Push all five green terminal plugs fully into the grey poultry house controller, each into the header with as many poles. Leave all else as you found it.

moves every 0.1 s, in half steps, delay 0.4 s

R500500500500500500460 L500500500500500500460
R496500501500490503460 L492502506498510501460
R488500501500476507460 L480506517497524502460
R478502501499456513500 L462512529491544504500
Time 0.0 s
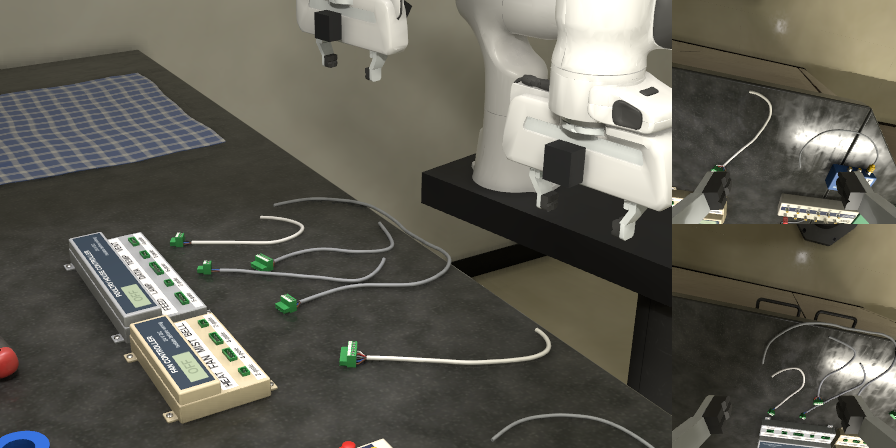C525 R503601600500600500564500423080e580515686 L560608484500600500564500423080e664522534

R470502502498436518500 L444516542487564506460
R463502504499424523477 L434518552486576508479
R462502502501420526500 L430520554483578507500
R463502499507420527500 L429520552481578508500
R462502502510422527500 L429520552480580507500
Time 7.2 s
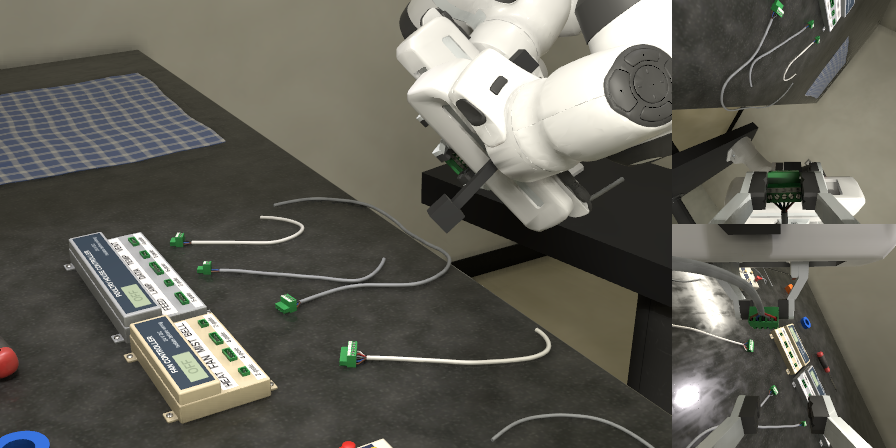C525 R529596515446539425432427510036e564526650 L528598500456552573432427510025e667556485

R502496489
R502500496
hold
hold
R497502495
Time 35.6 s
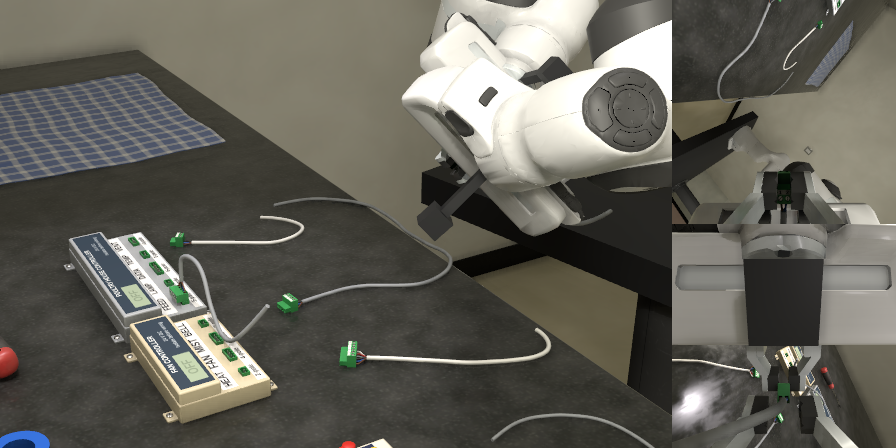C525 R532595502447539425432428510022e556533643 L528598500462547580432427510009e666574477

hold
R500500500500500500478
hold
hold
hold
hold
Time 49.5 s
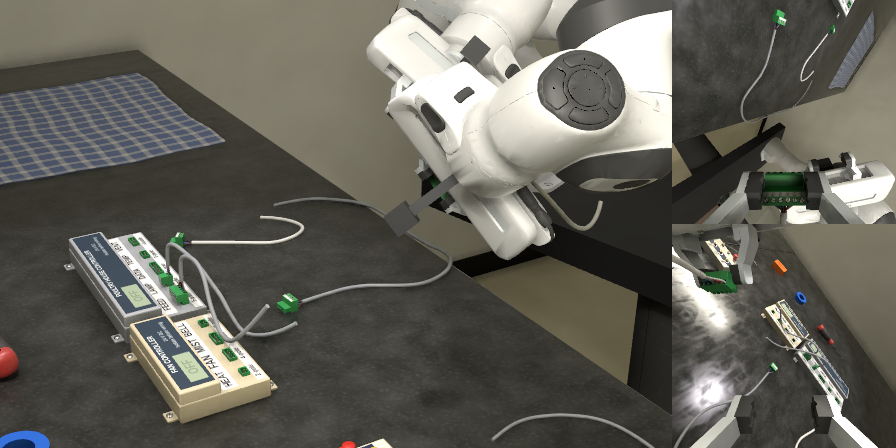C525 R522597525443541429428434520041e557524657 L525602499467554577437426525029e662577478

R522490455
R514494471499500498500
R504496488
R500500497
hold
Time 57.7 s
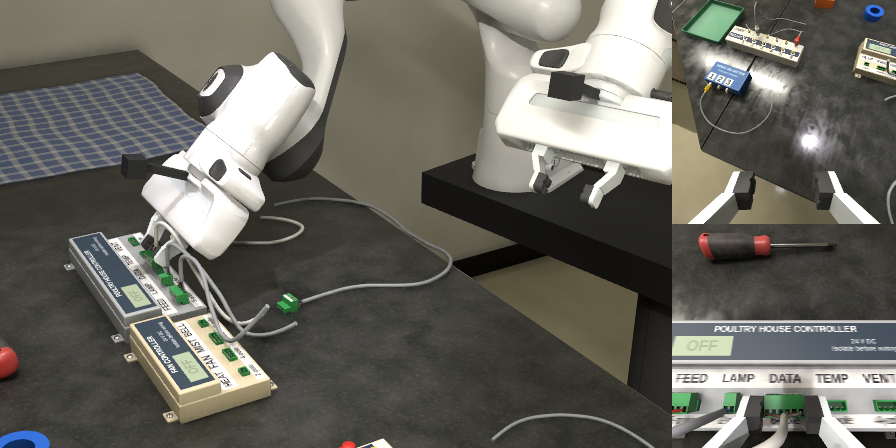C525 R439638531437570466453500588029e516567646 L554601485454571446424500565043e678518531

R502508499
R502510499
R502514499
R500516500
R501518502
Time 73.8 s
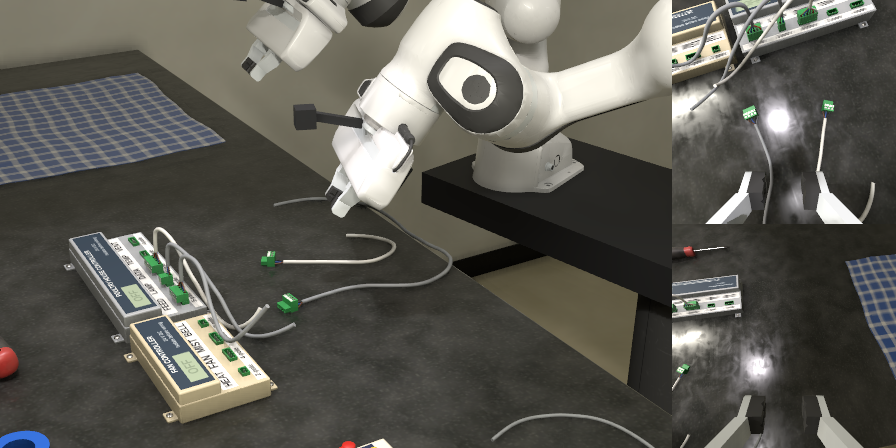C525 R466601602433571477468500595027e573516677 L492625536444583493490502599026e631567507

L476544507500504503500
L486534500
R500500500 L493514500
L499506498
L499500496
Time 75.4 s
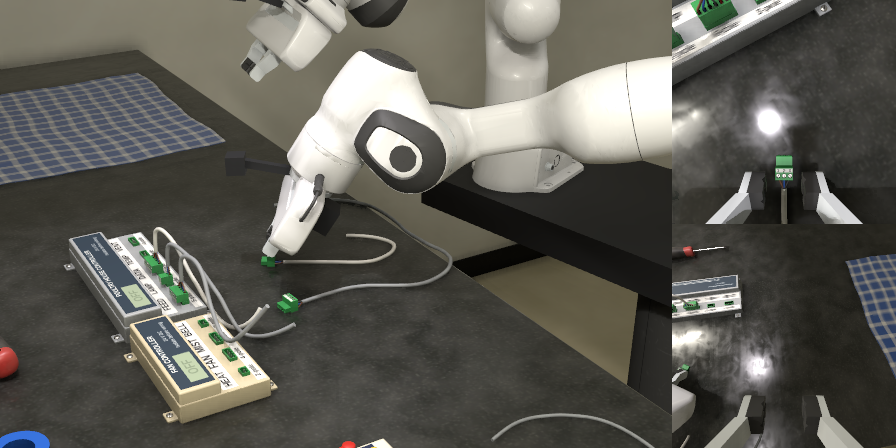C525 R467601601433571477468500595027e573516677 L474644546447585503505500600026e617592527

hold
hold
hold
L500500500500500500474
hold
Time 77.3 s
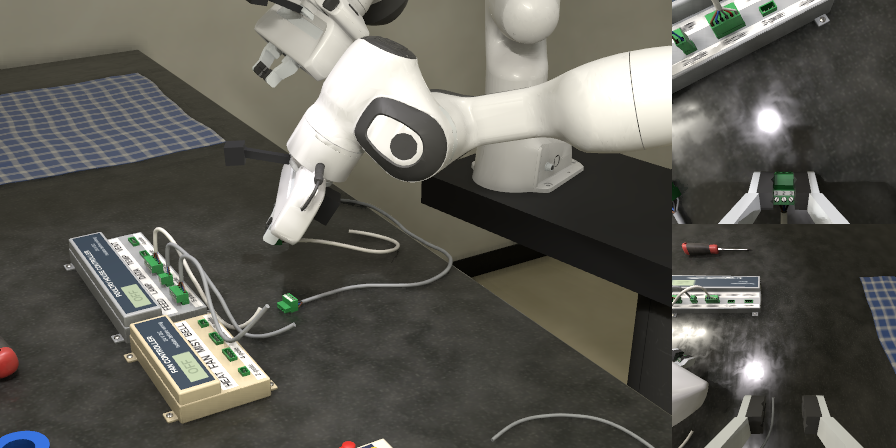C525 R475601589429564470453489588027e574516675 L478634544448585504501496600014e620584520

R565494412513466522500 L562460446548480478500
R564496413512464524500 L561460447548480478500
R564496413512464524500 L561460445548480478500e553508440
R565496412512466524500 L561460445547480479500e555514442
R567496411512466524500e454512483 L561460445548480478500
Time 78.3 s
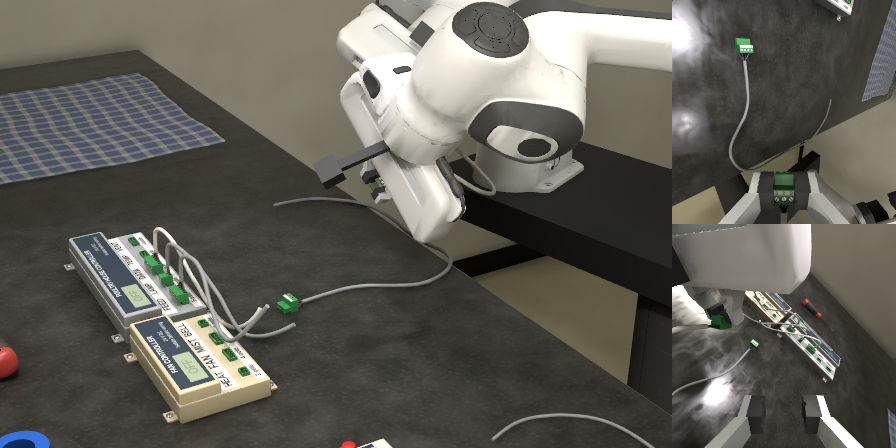C525 R511598541436543436426442535027e560520667 L511610515465573559453432556014e649579485

R542492431504484509500 L544468459535486487500
R537492437502490506500 L529480472523490491500
R527490442e476530466 L512492489511496495500
R525490446 L503498498
R519492457
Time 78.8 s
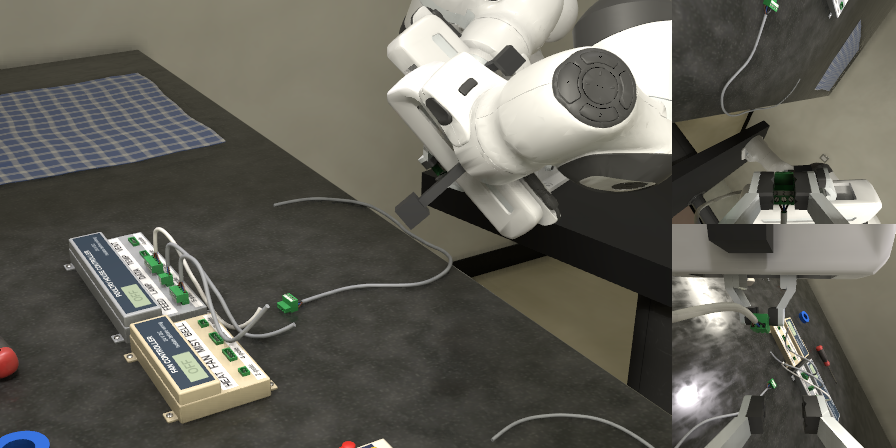C525 R527596518446539426432428512027e549527657 L526599502462551578434427516014e665583475

R512494472
R504498488 L499500498
hold
hold
hold
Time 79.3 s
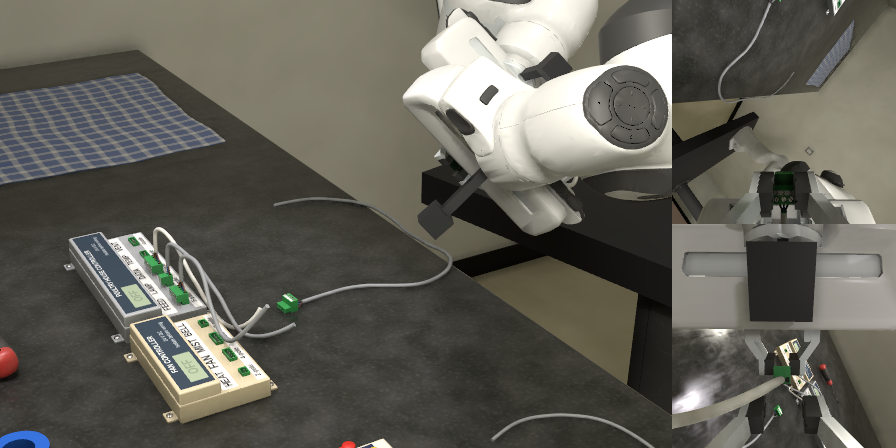C525 R533594505447539425432427510027e545534649 L528598500462548579432427511014e666584474

R498500494
R496502488
R494504485
R491506484
R491506487
R493506490
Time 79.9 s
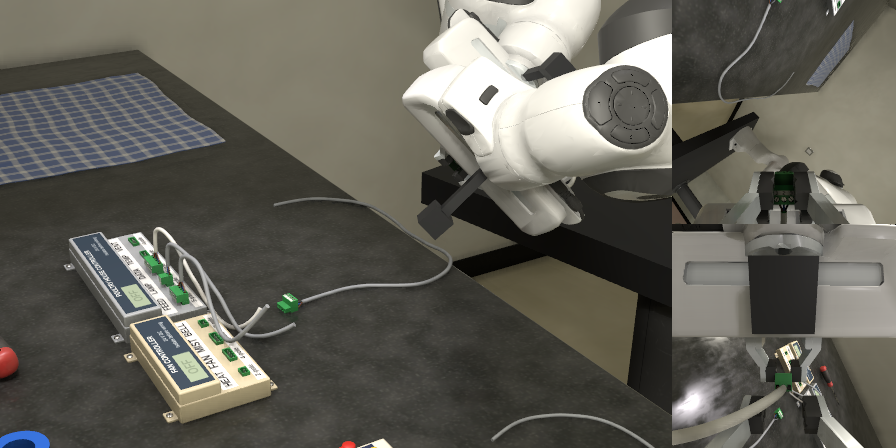C525 R533594504447539425432427511027e544535647 L528598500462548579432427511014e666584474

hold
hold
hold
R500500500498500501473
hold
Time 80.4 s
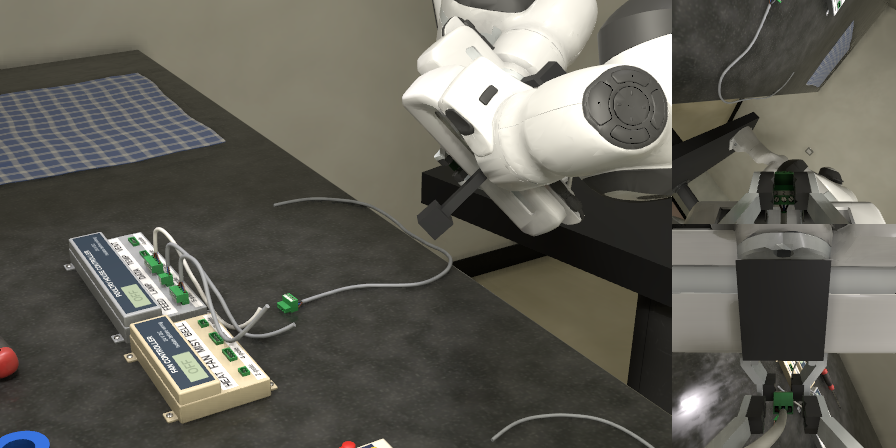C525 R531596500447539425432427510027e543538645 L528598500462548579432427511014e666584474

hold
hold
R500500500
hold
hold
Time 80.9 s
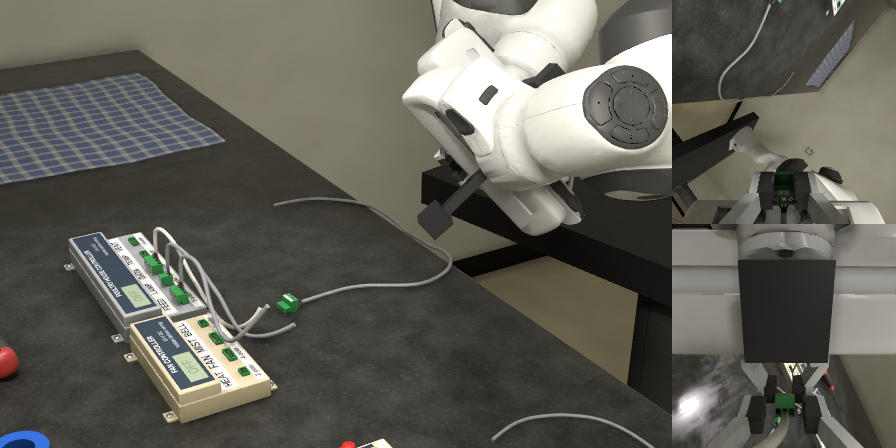C525 R531596500446538425432427511015e543538645 L528598500462548579432427511014e666584474

hold
L500500500500500500514
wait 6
L502496489
L504492475
R490496507 L513490456491502501500
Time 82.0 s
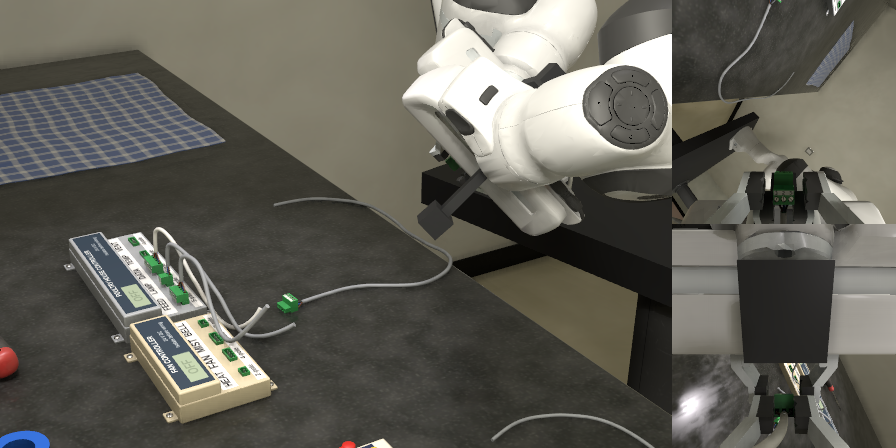C525 R531596500447538425432427511014e543538645 L528598500462548579432427511028e666584474

R474490518 L521494443477506502500
R449492536498506494500e491486529 L527500449461510503500e510466503
R430502547496512488500e485486535 L527512466449514504500
R418516553493520483500 L527520476443516503500
R416532554491526477500 L529520475442516504500
R416542552490530475500 L529520475442516504500
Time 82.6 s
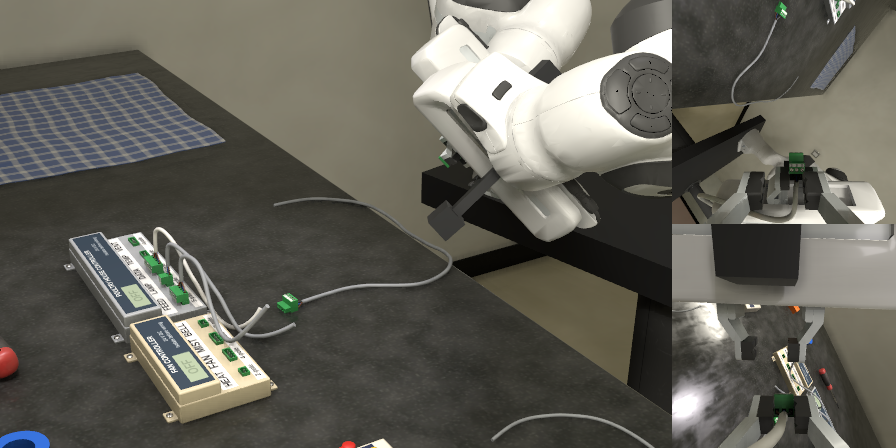C525 R527594503446538425432427512014e542536649 L531597490463557574434429522028e668579475

R415544553490532475500 L529518475442514504500
R416542552489532474500e472510520 L527516476442514504500
R418542550489532474500e468514520 L528518473442514504500
R416544552490530475500 L527516476443516506500
R419544552490530475500 L527514476445516505500
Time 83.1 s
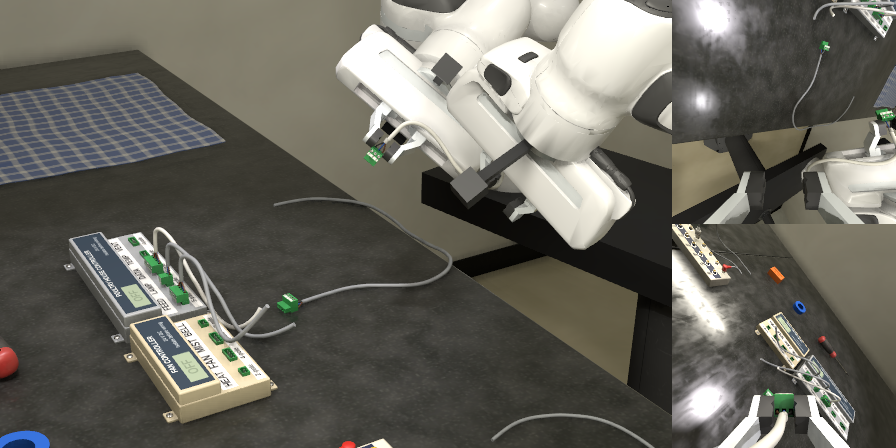C525 R504601518438544435424444534014e538535655 L539602482469587539443450565028e675565477

R419542552490530475500 L522512479455510502500
R418544553489532474500 L514510488470508502500
R418542550489532474500e463526521 L507506493484504502500
R418544550490530475500
R415544550490530475500 L500500500
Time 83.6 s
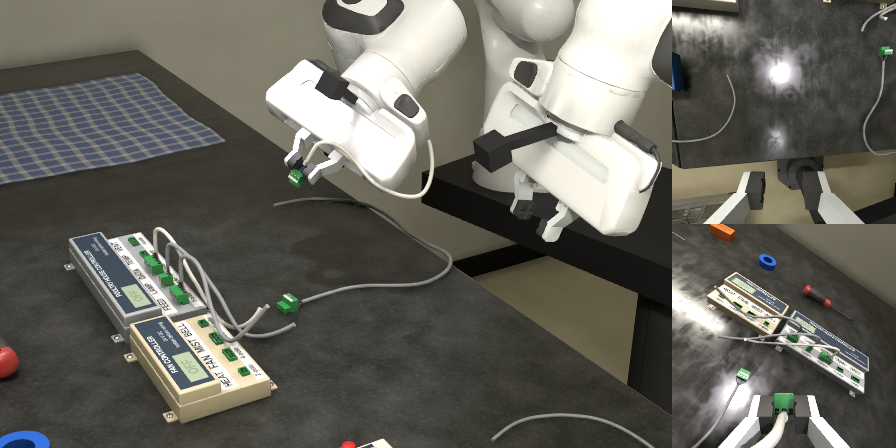C525 R481613532433554449428468562014e529538660 L547606475467594494456491589028e683552482

R418544543488528476500 L502498499500500500500
R424540527492522481500 L500500500
R431538510495514489500
R441530490497508495500e468552489
R448528478
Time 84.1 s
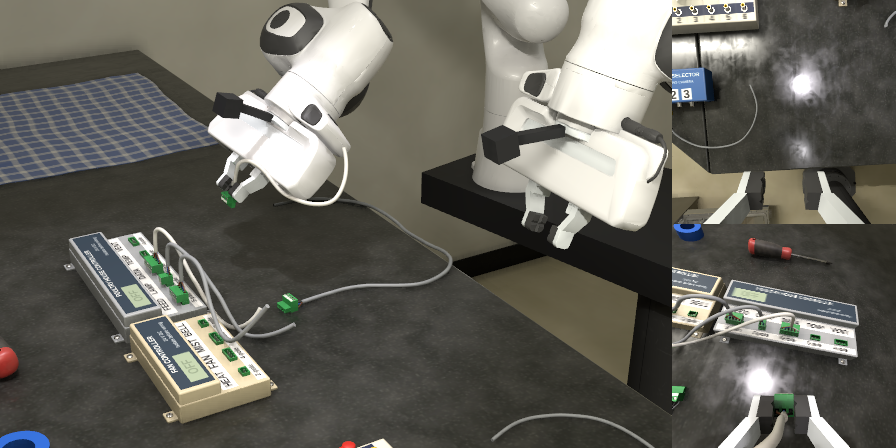C525 R458625546435566463445493583014e520547665 L548607474466593484458500591028e684550484

R458522478
R475514481
R487506492
R497502495
hold
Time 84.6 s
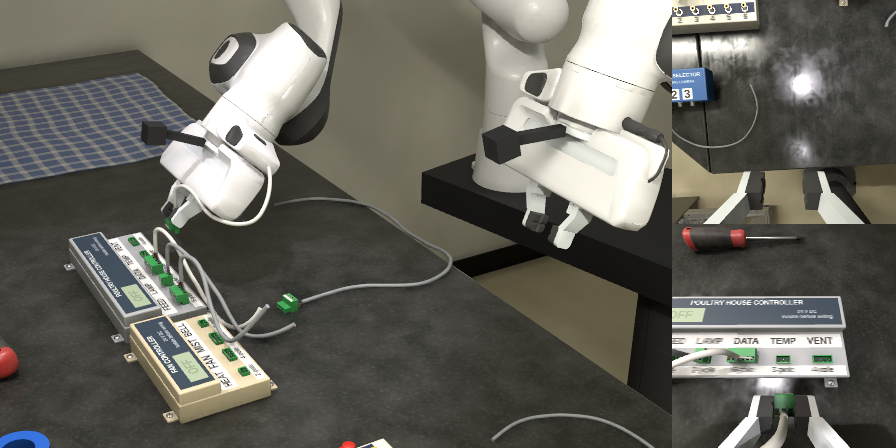C525 R441635546438571467453500588014e512560661 L548607474466593484458500591028e684550484

L500500500
hold
hold
R495500496
R488500494
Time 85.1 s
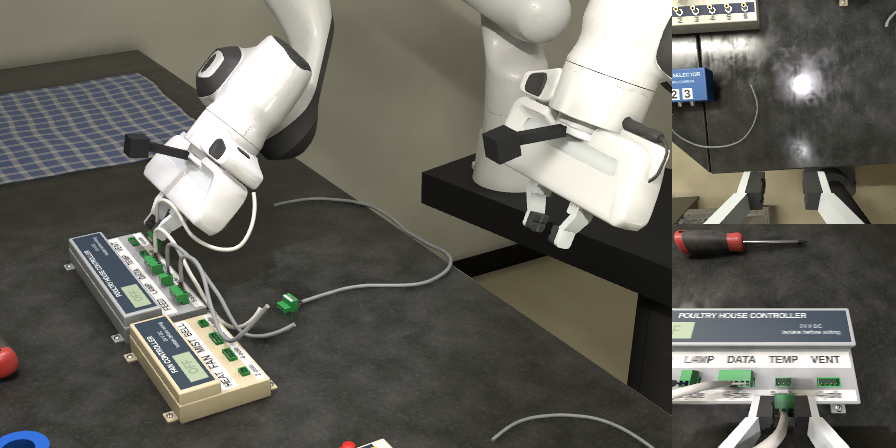C525 R438636544437570467453500588014e511562660 L548607474466593484458500591028e684550484

R483502490
R480504489
R487506492
R495510496
R499510498 Le501506494
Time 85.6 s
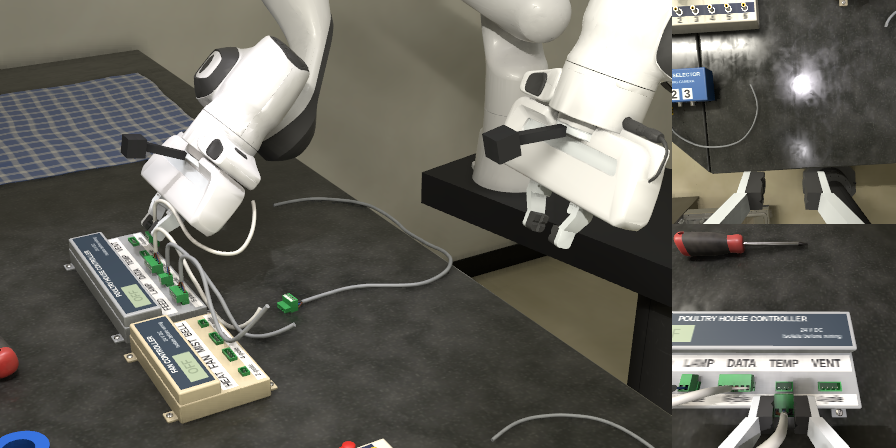C525 R436637543437570467453500588014e511565659 L548607474466593484458500591028e684550484

R500512500
R500512503
R500514503
hold
hold
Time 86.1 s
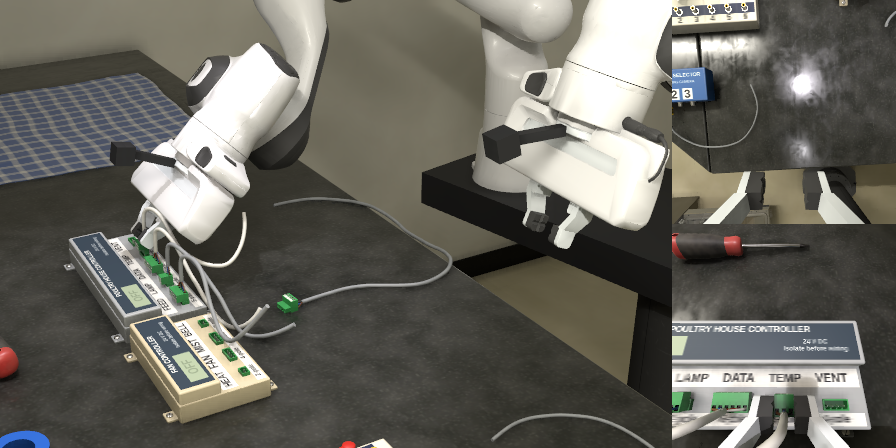C525 R434638541437570466453500588015e510567657 L548607474466593484458500591028e684551483

R498508501
R498502501
R497500502
hold
R498504501
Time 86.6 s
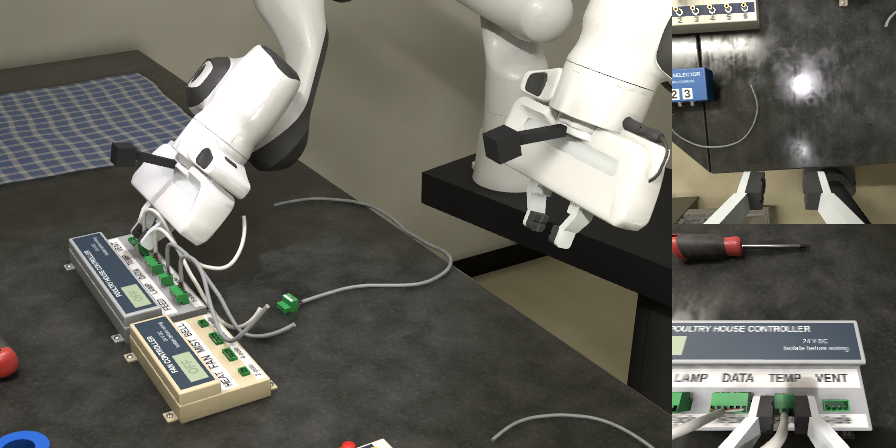C525 R434638541437570466453500588014e510567657 L548607474466593484458500591028e684551483

R498508501
R498510501
R498510501
R498510501
hold
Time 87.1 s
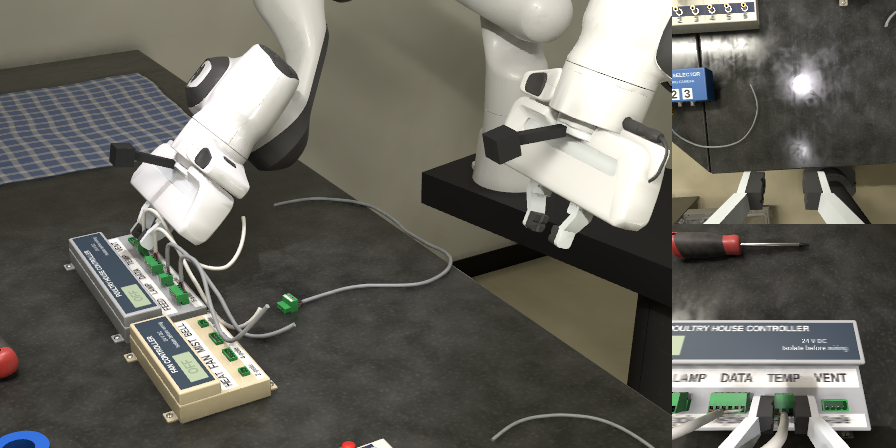C525 R434639542437570466453500588014e510567657 L548607474466593484458500591028e684551483

R498510501
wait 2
R498514501
R498516501
R498520501
R500524503
R501526502
R501526502
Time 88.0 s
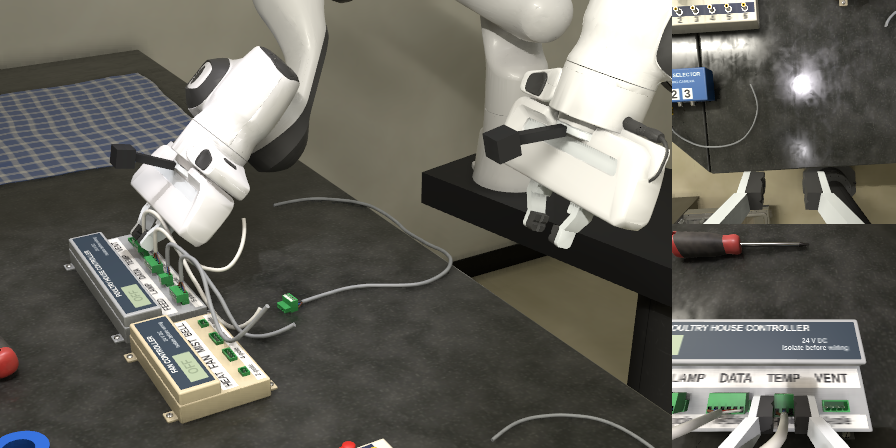C525 R434639542437570466453500588014e510568657 L548607474466593484458500591028e684551483

R502524503
hold
hold
hold
hold
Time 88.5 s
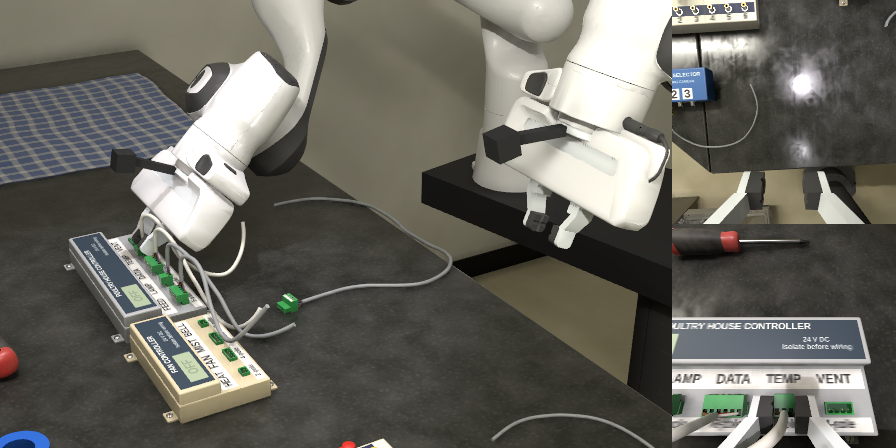C525 R434641541436569466453500588015e510568657 L548607474466593484458500591028e684551483

hold
R501508502
R503500500e496504505
hold
R503498500500500497510
R502498499500500497509
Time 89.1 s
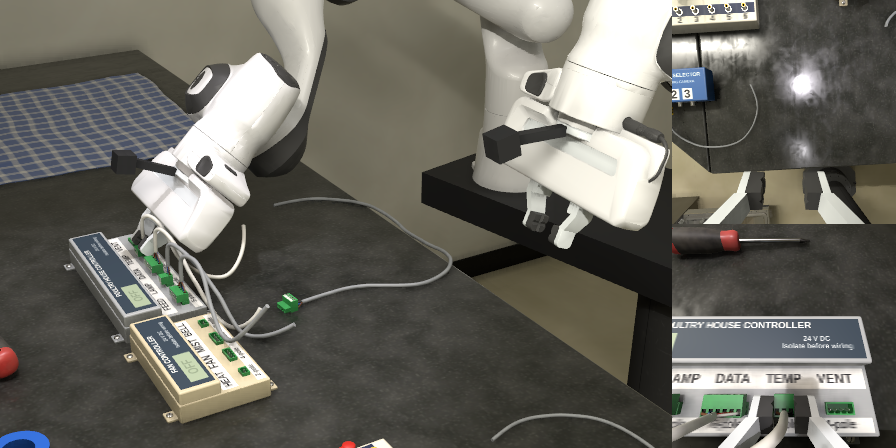C525 R434641541437569466453500588014e510568657 L548607474466593484458500591028e684551483

hold
hold
hold
hold
R501500502
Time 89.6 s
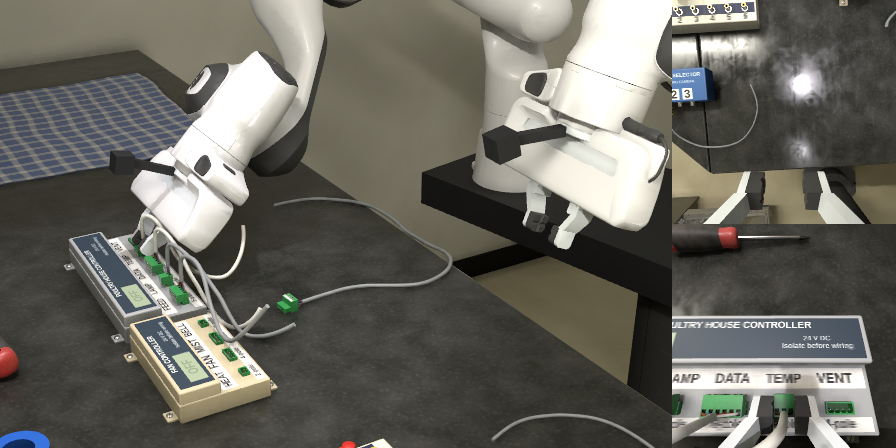C525 R434641541437571467453500588024e509569657 L548607474466593484458500591028e684551483

R505494504
R512486506
R526472513
R541462520 L497500502500500500503
R555448530 L484504512500498503500
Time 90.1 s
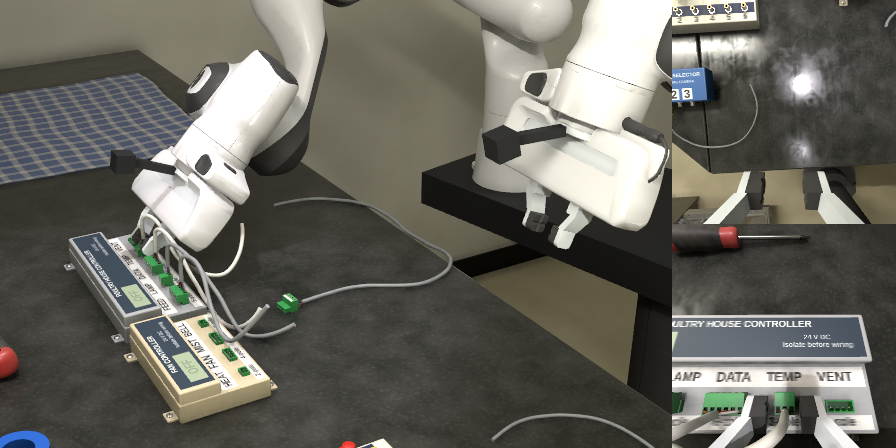C525 R434640542438571467453500588023e510568658 L548607474466593484458500591028e684551483

R567444539500500500508 L467512523
R572442547e546414544 L444520542497496502500
R575444550502502499500e553418544 L423528554496494505500
R571446552e563420541 L413530564496494505500
R571444552 L413530561496494505500
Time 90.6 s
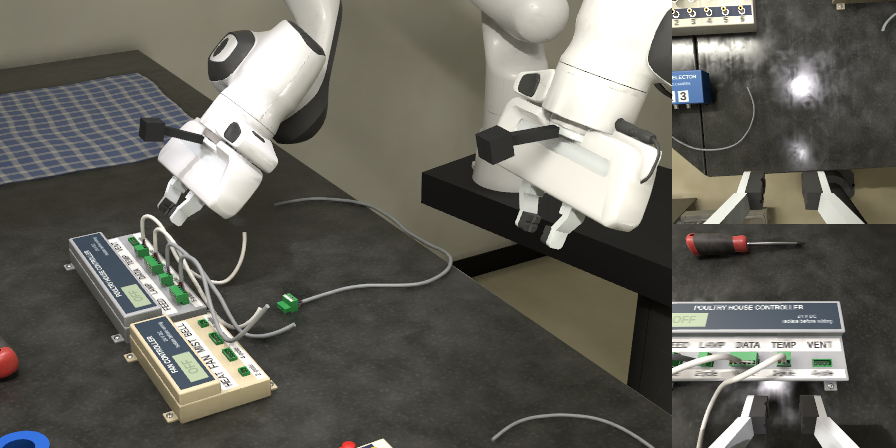C525 R447629549437570466453500588023e516551665 L544608477465592484458500591032e681551483

R570446554502502496500 L413530564496494505500e414528527
R570446554 L414530566496494508500e416534530
R571446552502502499500 L412532562496494508500e416536537
R567448550 L411530565496496508500e415540546
R551464537503502498500 L413530564496496508500e418544553
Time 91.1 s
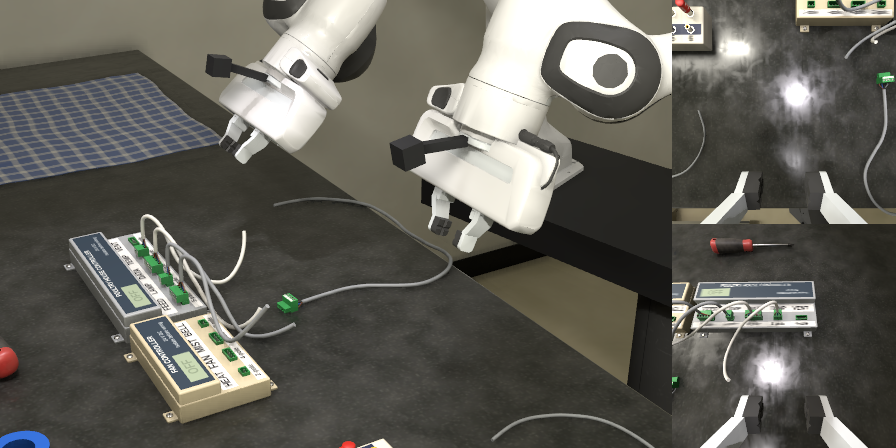C525 R467613563437570467454501589031e535529675 L522616493464591480452500588031e658556489

R532478524 L415532560495494506500e421548561
R512490514 L414538558496494505500e424554566
L423544554497496507500e432558567
L445552529496496505500e454554549
L468554510
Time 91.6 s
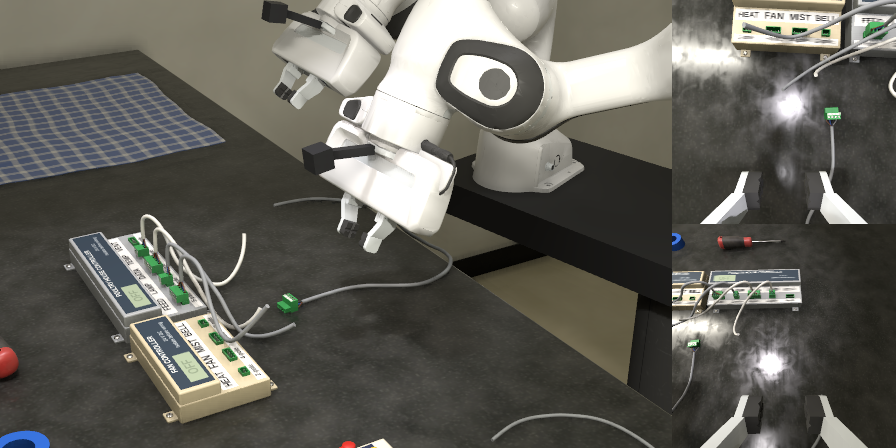C525 R482602575437571469456500590031e571517672 L497625509460588475447500585031e635568502

L484542499
L492530499
L498514497
L499506498
hold
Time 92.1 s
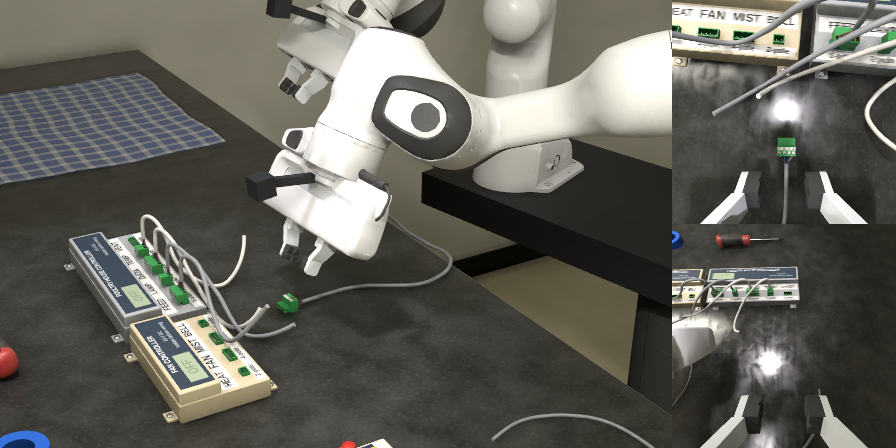C525 R482601575437571469456500590031e573517671 L484638517459587473445500583031e623582515

hold
L496508498
L491518494
L485526493
L484528492
L488524494
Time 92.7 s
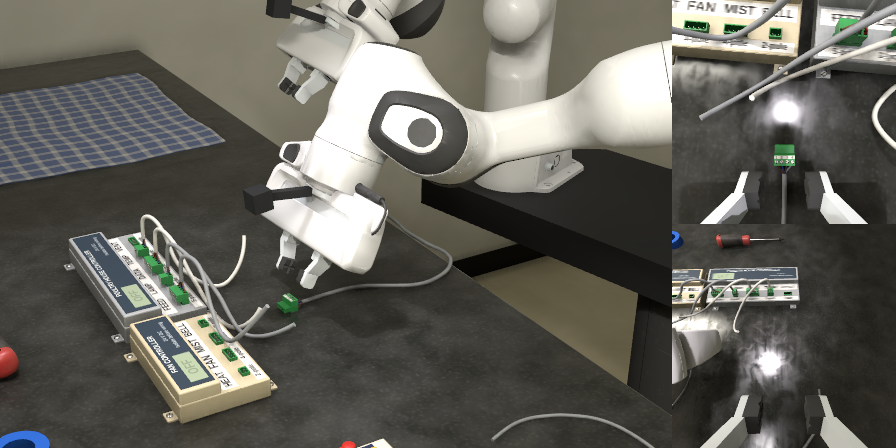C525 R482601575437571469456500590031e573517671 L484640516459587473445500583031e622583515

L494516495
L496506498
hold
hold
L500500497498500501469
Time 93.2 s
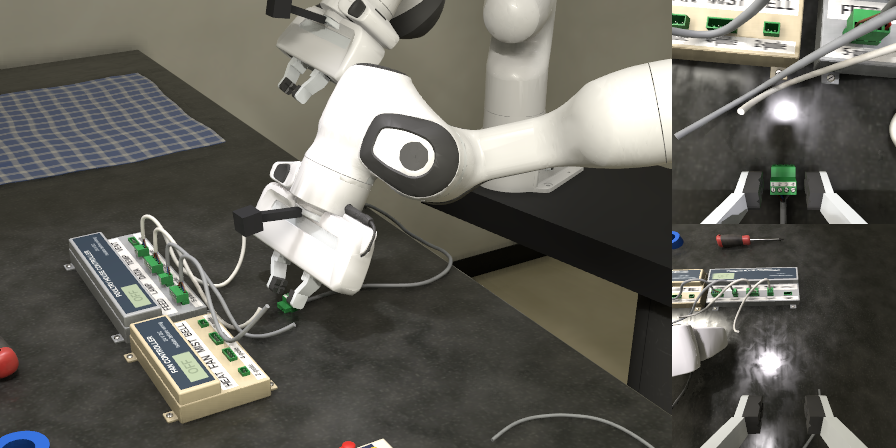C525 R482601575437571469456500590031e573517671 L481646514459587473445500584031e619590520

hold
hold
hold
hold
hold
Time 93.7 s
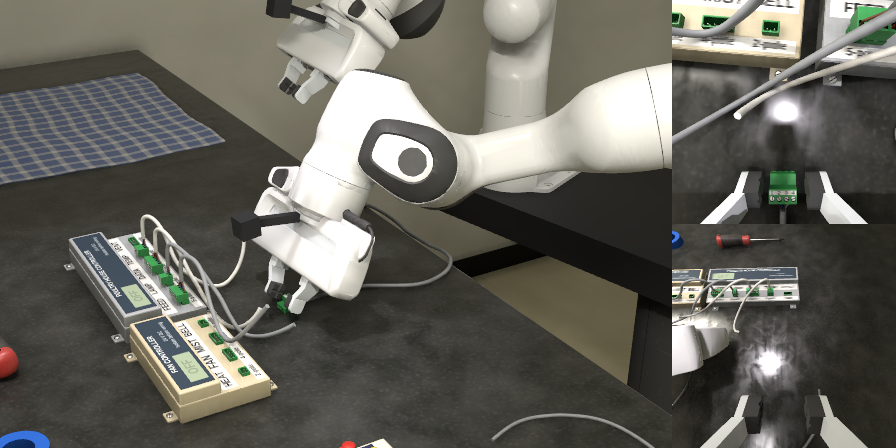C525 R482601575437571469456500590031e573517671 L480647514458587472445500584031e619590520

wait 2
L504480502
R502500499500500503500 L509458506503500500500
R511498488503494508500 L521428505509500499500
R522496469506484513500 L536418502519498496500e533446450
R542496448509472520500 L549422490537496496500
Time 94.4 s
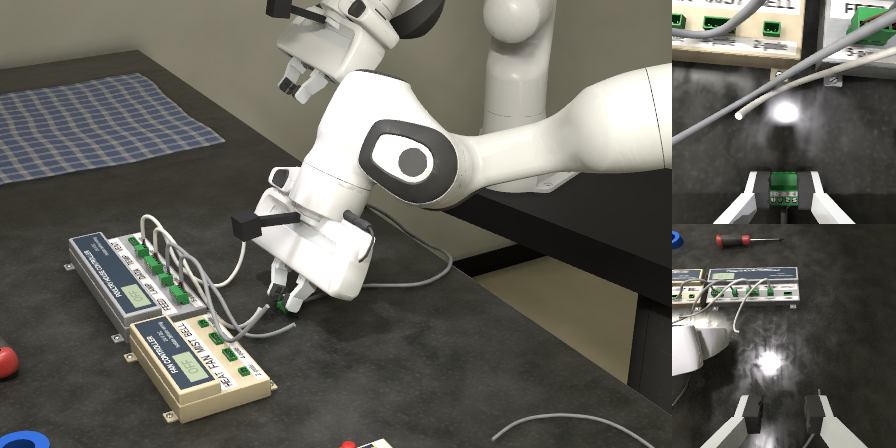C525 R482601575437571469456500590031e573517671 L480647514458587472445500584019e619589519

R555498432512464528500 L559440483551496493500
R559494424515460531500 L562452476557496491500
R559492424516460533500 L558454478559498493500
R562494422514458534500 L561456479559496493500
R562496422513458532500 L562456476559496493500
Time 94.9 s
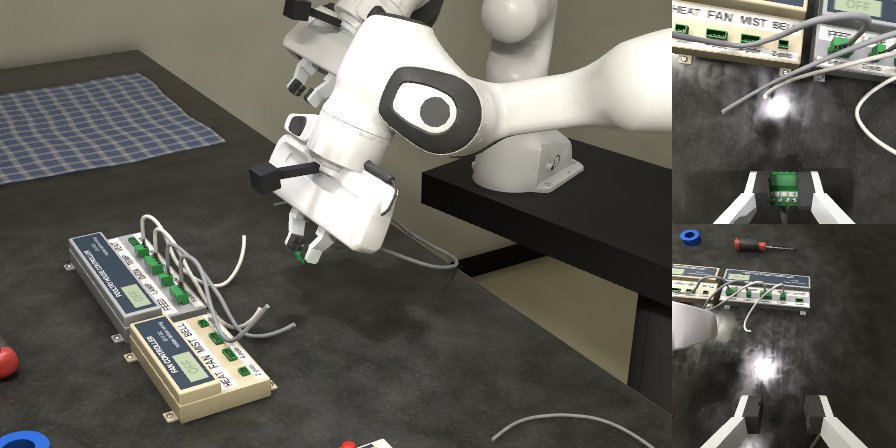C525 R489601567433564462443488581031e569517671 L489628514459591488443485581019e630576504

R561496423515460531500 L560454477560496495500e553534443
R564494421515460531500 L560454477560498495500
R564494421515460531500e452526473 L560456475559498493500
R562494422514460530500e454530469 L560454477559498493500
R558494422510466525500e462530463 L559454476559496493500e552530466
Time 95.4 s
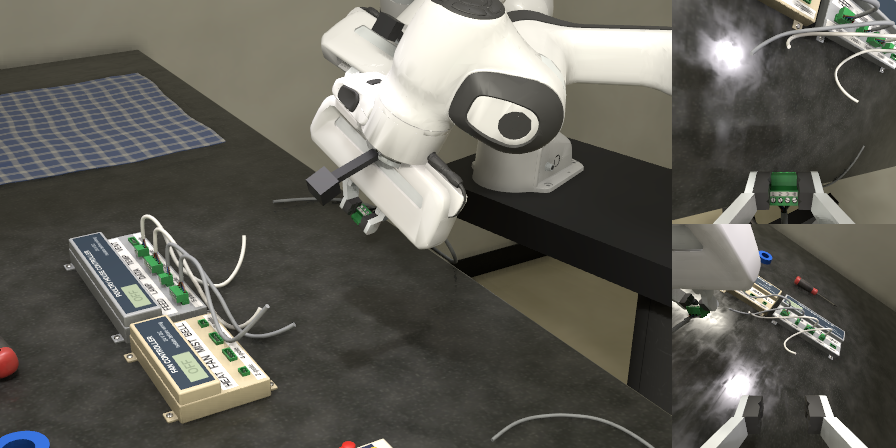C525 R506599546433549444425457550031e553521671 L506615509464586535438449560019e646579487

R551492427507474520500e471530459 L556456475555496495500e551514471
R544490434505482514500e477528460 L543466482544498496500e541504481
R535490441502490506500 L526480489529500496500
R528490443501496502500 L514490495
R527490444500498500500 L505496497504500499500
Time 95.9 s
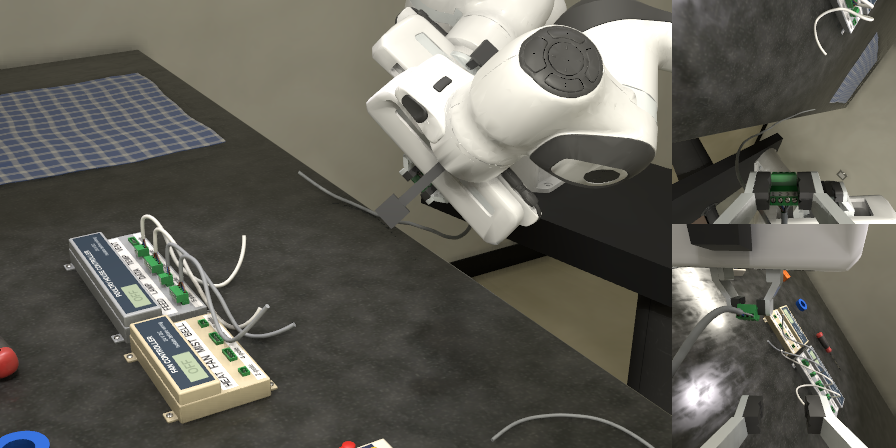C525 R523597523444540428429431517031e542529661 L523602502465558573433430524019e661587476

R520492459
R512494475
R505494489
R500498497
hold
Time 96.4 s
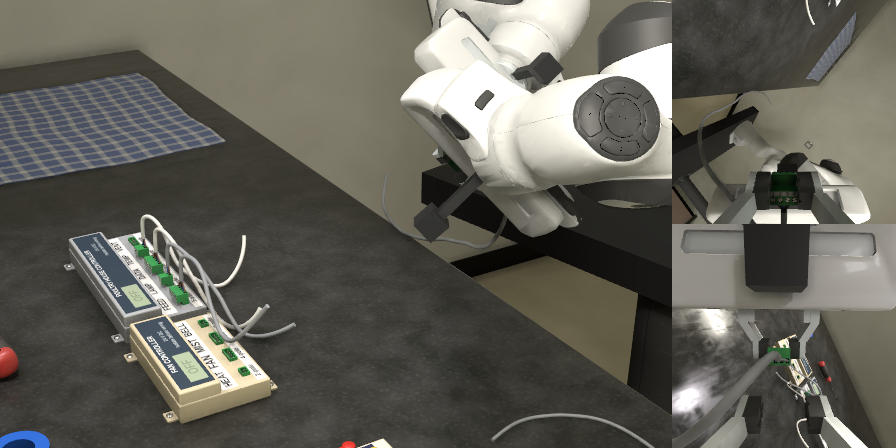C525 R532595507447539425432427510031e539536651 L528598500465545582432428510019e664588475

hold
hold
hold
R498500494
R496500488
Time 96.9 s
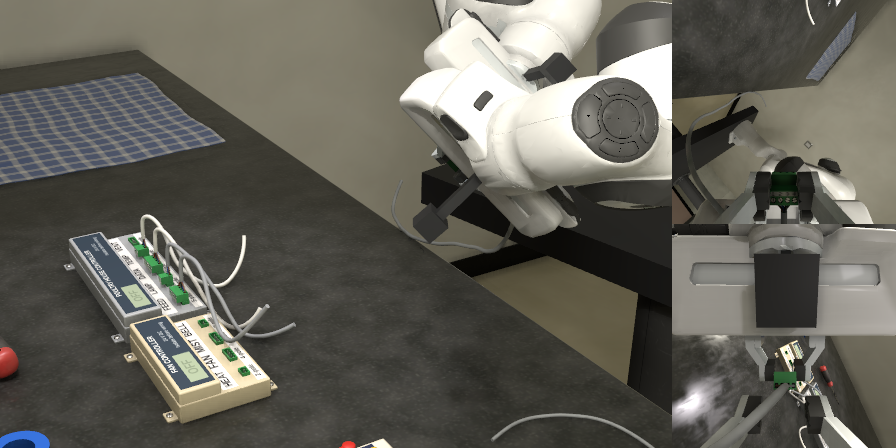C525 R533594505447539425432427510031e539537650 L528598500465545582432428511019e664588475

R493504483
R490504483e486520488
R492506486
R493504490
hold
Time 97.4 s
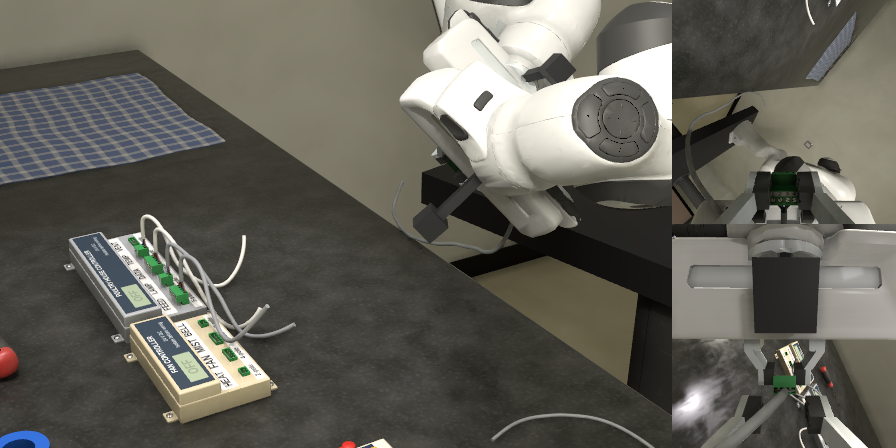C525 R533594503447539425432427510031e538539648 L528598500465545582432428511019e664588475

hold
R500500500499500498469
hold
hold
hold
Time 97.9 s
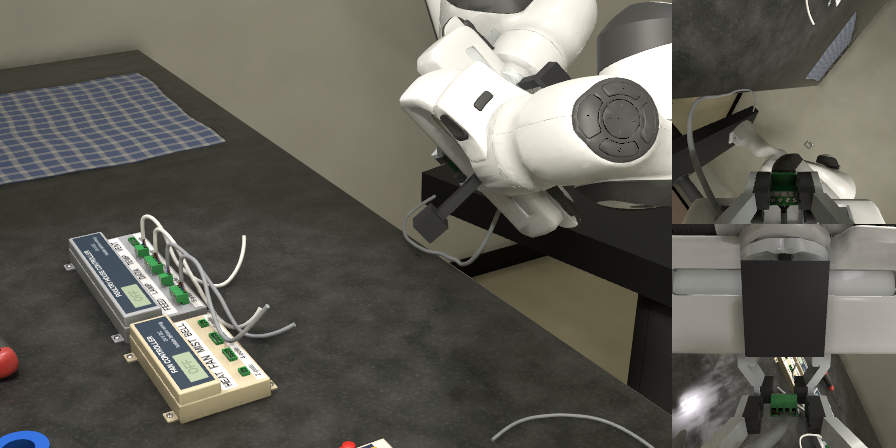C525 R531595500447539425432427510031e536541646 L528598500465545582432428511019e664588475

hold
hold
hold
hold
L500500500500500500514
